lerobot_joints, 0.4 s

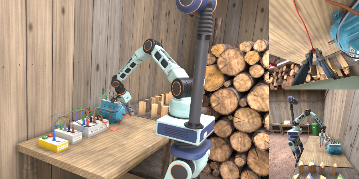R joints 30 54 20 89 -61 58 -46, 517 -301 110, -15 -51 -85, 95 -32 2, 13. Torso joints 426. Base. Camera -438 1335 646, 49 -85 -19, -86 -51 6
{"j1.pos": 30.3, "j2.pos": 53.8, "j3.pos": 19.8, "j4.pos": 88.8, "j5.pos": -61.1, "j6.pos": 58.1, "j7.pos": -46.5, "grip.pos": 9, "t1.pos": 426.4, "forward.pos": 0.0, "left.pos": 0.0, "turn_left.pos": 0.0}

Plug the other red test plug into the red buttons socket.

{"j1.pos": 31.5, "j2.pos": 50.7, "j3.pos": 27.7, "j4.pos": 91.2, "j5.pos": -47.5, "j6.pos": 58.2, "j7.pos": -39.9, "grip.pos": 5, "t1.pos": 427.0, "forward.pos": 0.1, "left.pos": 0.1, "turn_left.pos": 0.0}
